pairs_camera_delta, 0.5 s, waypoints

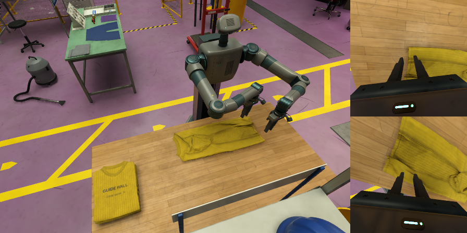R 537 -10 1457, -5 69 72, -85 35 -40, 33. L 685 96 1379, -5 69 72, -87 32 -37, 36. Base. Camera 1248, -4 -66 -75

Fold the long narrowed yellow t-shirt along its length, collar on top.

R: position x=+89 y=-5 z=+63 rotation rx=-0.6 ry=+6.8 rz=+10.5 | L: position x=-16 y=+19 z=+26 rotation rx=-0.8 ry=+4.9 rz=+8.7 | base forward=+0 left=+0 turn_left=+0.0
